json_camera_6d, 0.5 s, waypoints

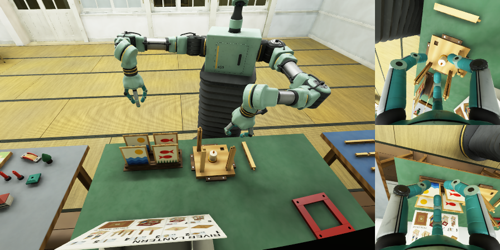R -245 -115 859, 1 74 67, 97 16 -19, 31, tips 0 -24 147, 20 11 146, -20 11 146. L 216 26 772, -4 50 86, 76 58 -30, 47, tips 0 32 146, 28 -16 147, -27 -16 147. Base. Camera 763, 0 -74 -67
{"right": {"position": [-0.245, -0.115, 0.859], "rotation": [0.248, -0.655, 0.714, 0.969, 0.163, -0.187], "gripper": 0.031, "thumb": [0.000, -0.024, 0.147], "index": [0.020, 0.011, 0.146], "middle": [-0.020, 0.011, 0.146]}, "left": {"position": [0.216, 0.026, 0.772], "rotation": [0.653, -0.640, 0.405, 0.756, 0.579, -0.304], "gripper": 0.047, "thumb": [0.000, 0.032, 0.146], "index": [0.028, -0.016, 0.147], "middle": [-0.027, -0.016, 0.147]}, "base": [0.000, 0.000, 0.000]}

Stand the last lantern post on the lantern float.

{"right": {"position": [-0.245, -0.115, 0.859], "rotation": [0.248, -0.655, 0.714, 0.969, 0.164, -0.187], "gripper": 0.031, "thumb": [0.000, -0.024, 0.147], "index": [0.021, 0.012, 0.147], "middle": [-0.021, 0.012, 0.147]}, "left": {"position": [0.321, 0.094, 0.791], "rotation": [0.540, -0.789, 0.293, 0.841, 0.520, -0.149], "gripper": 0.047, "thumb": [0.000, 0.031, 0.147], "index": [0.028, -0.016, 0.147], "middle": [-0.027, -0.015, 0.146]}, "base": [0.000, 0.000, 0.001]}
